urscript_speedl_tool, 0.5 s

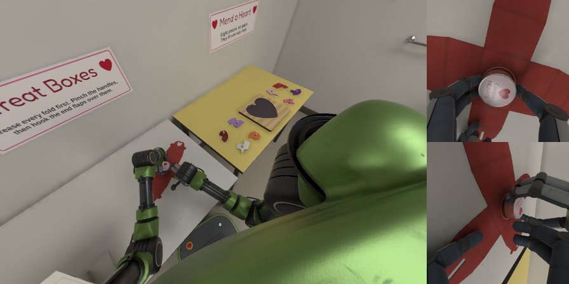R -206 759 316, -58 64 52, -50 -77 39, 44, tips 0 -31 130, 12 30 131, -12 30 131. L -283 762 353, -1 100 0, 13 0 99, 53, tips 0 36 145, 12 -34 147, -12 -34 147. Base. Camera 1570, 0 82 57, 100 0 0

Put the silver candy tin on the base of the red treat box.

speedl(in_tool([-0.012, -0.026, -0.029, 0.02, -0.32, 0.88]), a=5) # right
rq_move(162) # right
set_thumb([0.000, 0.000, 0.000]) # right
set_index([0.000, 0.000, 0.000]) # right
set_middle([0.000, 0.000, 0.000]) # right
speedl(in_tool([-0.001, 0.000, 0.009, 0.00, 0.00, 0.00]), a=5) # left
rq_move(179) # left
set_thumb([0.000, 0.000, 0.000]) # left
set_index([0.000, 0.000, 0.000]) # left
set_middle([0.000, 0.000, 0.000]) # left
set_base([0.000, 0.000, 0.000])
